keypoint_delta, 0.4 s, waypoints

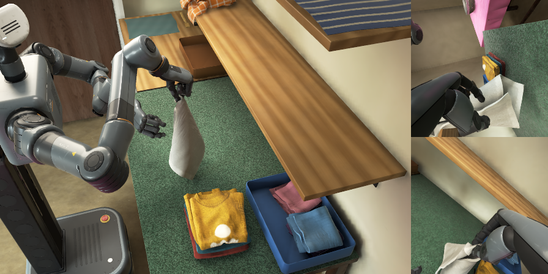R -92 726 971, 0 100 0, 96 0 29, 0, tips 16 37 124, 24 52 125, 6 45 63, -14 43 56. L -167 878 993, 88 47 11, -13 3 99, 15, tips 17 -25 124, 25 -68 125, 6 -44 75, -13 -40 67. Base. Camera 1070, -1 68 73, 100 2 0

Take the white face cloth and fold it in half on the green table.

R500500500496500499504500502t503519493i498482492m500500500r500500500 L501503492508488498506489498t500500500i500500500m500500500r500500500 B500500500
